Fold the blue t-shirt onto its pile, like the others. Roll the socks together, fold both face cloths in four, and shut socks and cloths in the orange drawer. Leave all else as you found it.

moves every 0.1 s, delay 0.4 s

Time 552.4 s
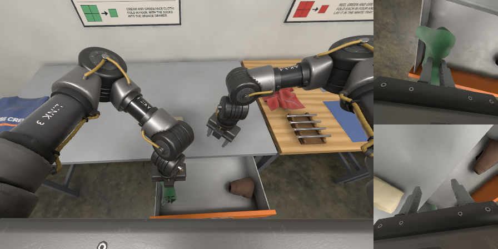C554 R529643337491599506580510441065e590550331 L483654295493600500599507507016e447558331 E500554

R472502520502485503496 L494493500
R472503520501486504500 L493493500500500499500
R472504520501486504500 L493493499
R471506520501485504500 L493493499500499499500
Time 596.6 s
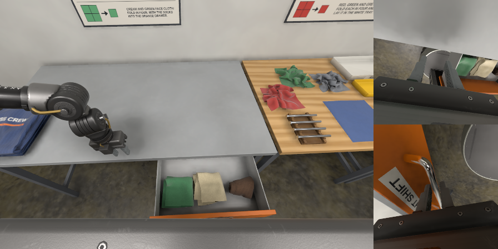C554 R529690259462575554506560421018e616627226 L434646320514599501599486506039e371551307 E500554

R501500500500500500504
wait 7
R500500502
R500500504
R500500507
R500500509
R500500512
R500500514
R500500517
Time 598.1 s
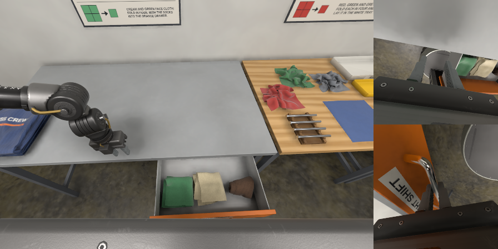C554 R529690259462575554506560420012e616627227 L434646320514599501599486506039e371551307 E500554

R500500519
R500500521
R500500522
R499500522
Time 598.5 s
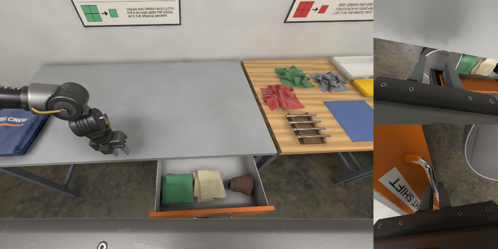C554 R529690263462575554506560420012e617627230 L434646320514599501599486506039e371551307 E500554

R499500523
R499500523
R499500523
R499500523
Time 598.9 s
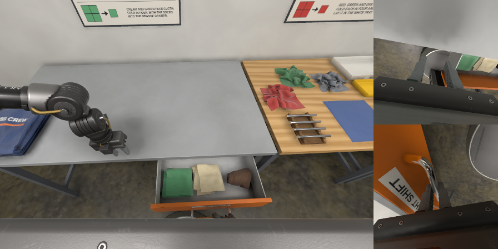C554 R529690271462575554506560420012e617627235 L434646320514599501599486506039e371551307 E500554

R499500523
R499500523
R499500523
R499500523
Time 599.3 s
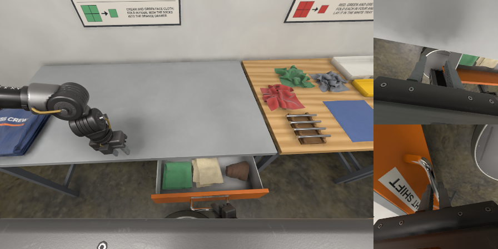C554 R528690279462575554506560420012e617627241 L434646320514599501599486507039e371551307 E500554

R499500523
R499500523
R499500523
R499500523
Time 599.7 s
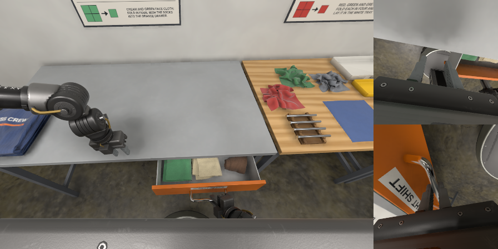C554 R528690288462575554506560420012e618627248 L434646320514599501599486506039e371551307 E500554

R499500523
R499500522
R499500521
R500500520
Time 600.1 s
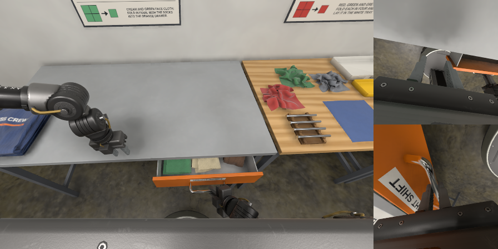C554 R527690298462575554506560420012e618625255 L434646320514599501599486506039e371551307 E500554

R500500519
R500500518
R500500516
R500500514
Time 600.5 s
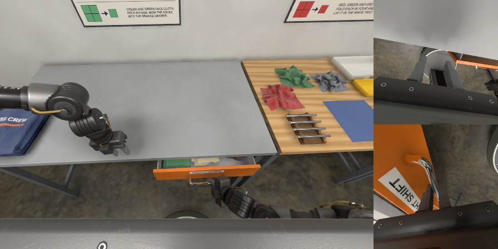C554 R526690306462575554506560420012e617624261 L434646320514599501599486506039e371551307 E500554

R500500511
R500500509
R500500506
hold
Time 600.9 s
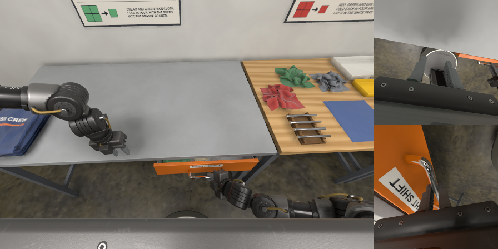C554 R526690313462575554506560420012e617623265 L434646320514599501599486506039e371551307 E500554

hold
R500500504
R500500505
R500500507
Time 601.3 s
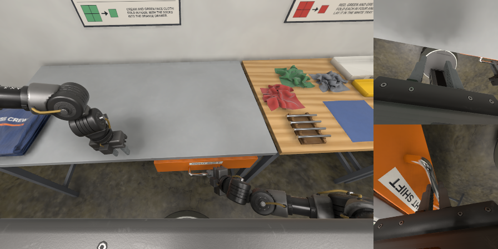C554 R526690316462575554506560420012e617623267 L434646320514599501599486506039e371551307 E500554

R500500507
R500500507
R500500506
R500500505
R500500504
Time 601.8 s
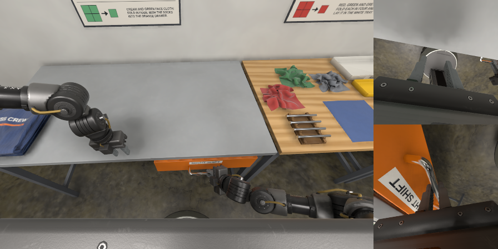C554 R526690317462575554506560420012e617623267 L434646320514599501599486507039e371551307 E500554

R500500503
R500500503
R500500502
R500500502
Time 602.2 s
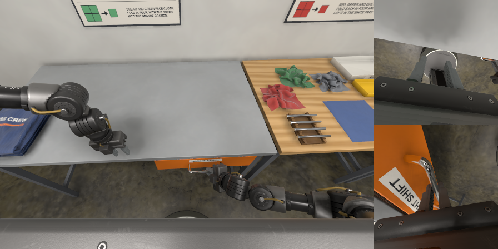C554 R526690319462575554506560420012e616622268 L434646320514599501599486507039e371551307 E500554

R500500503
hold
R500500504
R500500505
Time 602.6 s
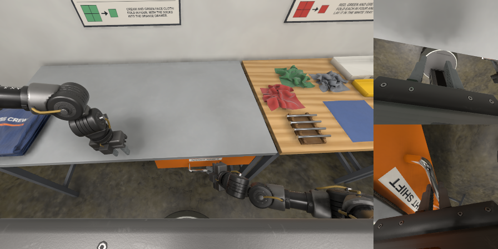C554 R526690321462575554506560420012e616622269 L434646320514599501599486507039e371551307 E500554

R500500500500500500500
hold
hold
hold
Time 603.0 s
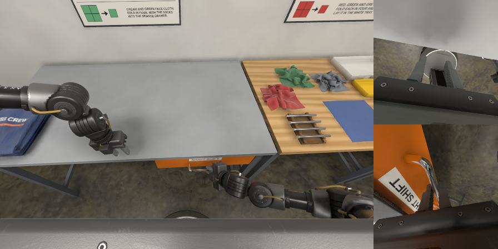C554 R526690321462575554506560420012e616622270 L434646320514599501599486506039e371551307 E500554

hold
R500500500500500500510
R500500500500500500507
hold
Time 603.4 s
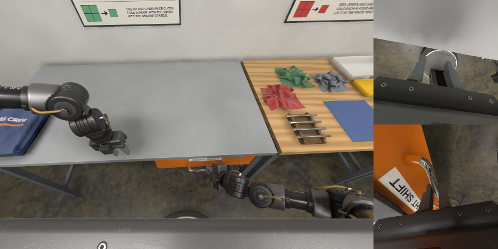C554 R526690321462575554506560420012e616622269 L434646320514599500599486507039e371551306 E500554

hold
R500500500500500500513
hold
hold
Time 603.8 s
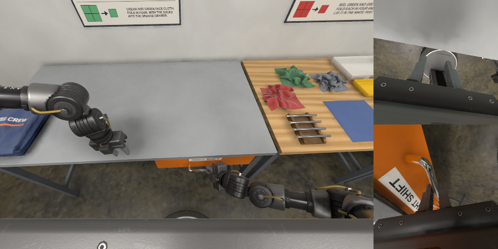C554 R526690321462575554506560420012e616622269 L434646320514599501599486507039e371551307 E500554

hold
R500500500500500500506
R501498499
R502496497
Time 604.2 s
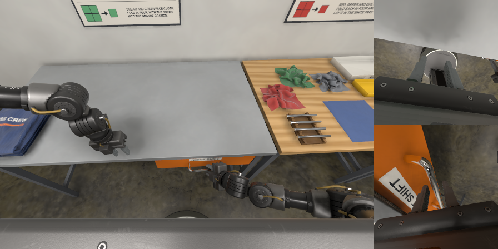C554 R526690321462575554506560420030e616622269 L434646320514599501599486507039e371551307 E500554

R504491492
R507485488500500500504
R510480483
R512478480
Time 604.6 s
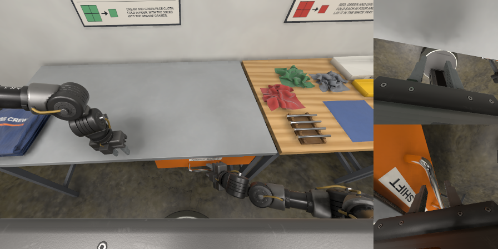C554 R526690321462575554506560420038e616622269 L434646320514599501599486507039e371551307 E500554

R513479479
R514481479
R515484479
R517485478500500500503
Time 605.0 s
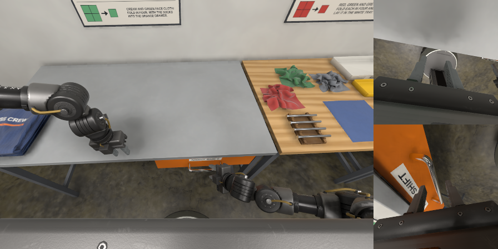C554 R529684316462575554506560420042e621620266 L434647320514599500599486506039e371551307 E500554

R519485478
R520486478
R513491485
hold
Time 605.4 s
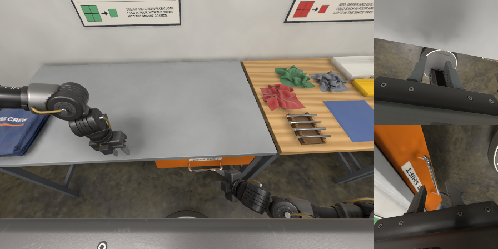C554 R535675307462575554506560420042e628616259 L434646320514599500599486507039e371551307 E500554

R500500500
hold
hold
hold
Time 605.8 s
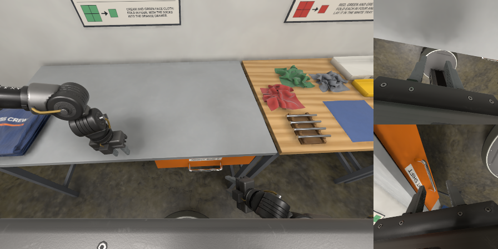C554 R543670298462575554506560420045e635611251 L434646320514599501599486506039e371551307 E500554

hold
hold
hold
hold
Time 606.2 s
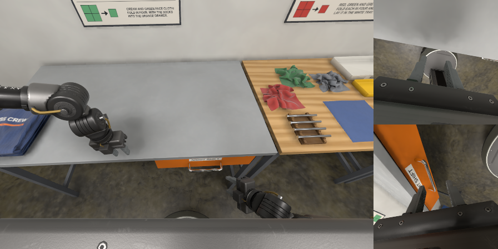C554 R543670298462575554506560420045e635611250 L434647320514599500599486507039e371551306 E500554

hold
hold
hold
hold
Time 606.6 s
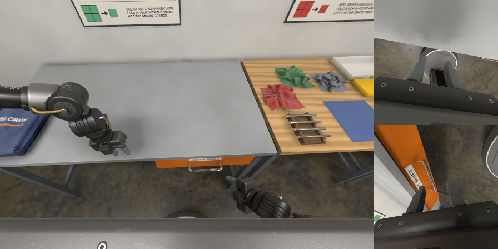C554 R543670298462575554506560420045e635611250 L434646320514599501599486507039e371551307 E500554

hold
hold
hold
hold
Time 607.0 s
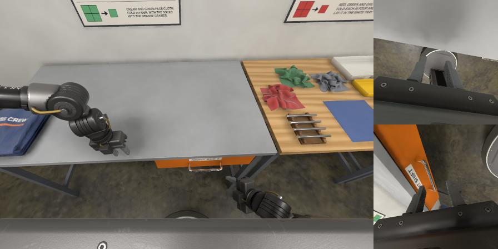C554 R543670298462575554506560420045e635611251 L434646320514599501599486506039e371551307 E500554

done
